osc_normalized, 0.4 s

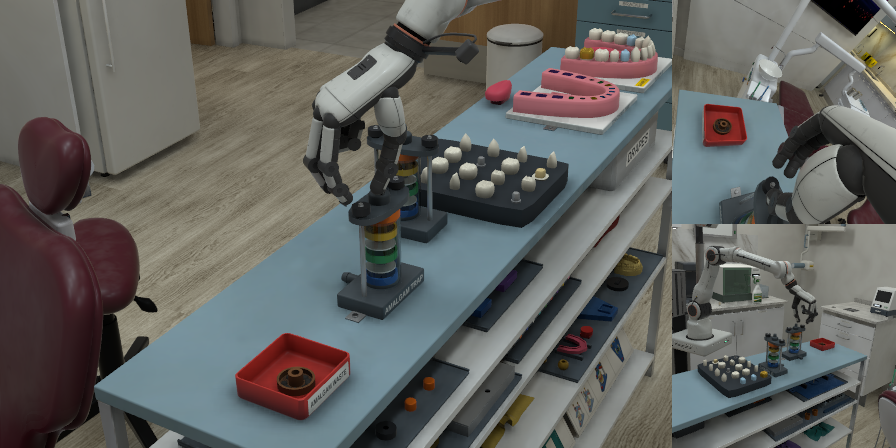R 718 57 204, 0 1 -100, 90 43 0, 28, tips 22 42 175, 33 93 177, 9 90 177, -14 57 94, -30 56 85. Base. Camera 558 1311 802, 14 -88 -46, -99 -13 -5

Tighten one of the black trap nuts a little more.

[-0.002, -0.001, -0.129, 0.000, 0.000, 0.000, 0.52, -0.011, -0.138, 0.039, 0.010, 0.052, 0.014, 0.000, 0.072, 0.024, 0.000, -0.005, 0.009, -0.001, 0.000, 0.015, 0.000, 0.000, 0.000]
